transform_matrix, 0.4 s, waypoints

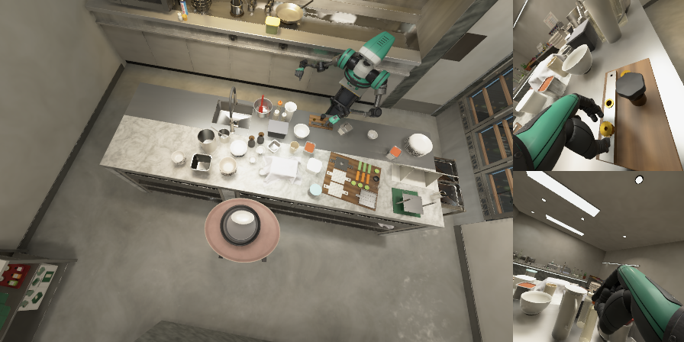R 517 -398 284, 68 48 -55, 63 1 78, 0, tips 21 44 80, 18 48 125, 6 43 75, -10 40 66, -22 39 60. L 543 98 56, 0 0 -100, -89 45 0, 38, tips 15 -20 125, 24 -73 125, 6 -73 126, -10 -40 66, -21 -39 60. Base. Camera 2076 363 1925, -30 -22 -93, -69 73 5
right matrix: -0.381 0.625 0.681 0.517 0.876 0.010 0.482 -0.398 0.295 0.780 -0.552 0.284; gripper: 0.000; thumb: 0.021 0.044 0.080; index: 0.018 0.048 0.125; middle: 0.006 0.043 0.075; ring: -0.010 0.040 0.066; little: -0.022 0.039 0.060
left matrix: -0.451 -0.892 -0.002 0.543 -0.892 0.451 0.002 0.098 -0.001 0.003 -1.000 0.056; gripper: 0.038; thumb: 0.015 -0.020 0.125; index: 0.024 -0.073 0.125; middle: 0.006 -0.073 0.126; ring: -0.010 -0.040 0.066; little: -0.021 -0.039 0.060
base: 0.000 0.000 0.000

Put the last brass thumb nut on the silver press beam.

right matrix: -0.381 0.625 0.681 0.517 0.876 0.009 0.482 -0.398 0.295 0.780 -0.552 0.284; index: 0.017 0.047 0.125; middle: 0.007 0.044 0.074; ring: -0.010 0.040 0.067
left matrix: -0.504 -0.864 -0.001 0.553 -0.864 0.504 0.002 0.066 -0.002 0.002 -1.000 0.122; gripper: 0.042; thumb: 0.015 -0.018 0.125; index: 0.023 -0.075 0.125; middle: 0.006 -0.075 0.126; ring: -0.010 -0.040 0.065; little: -0.021 -0.040 0.059
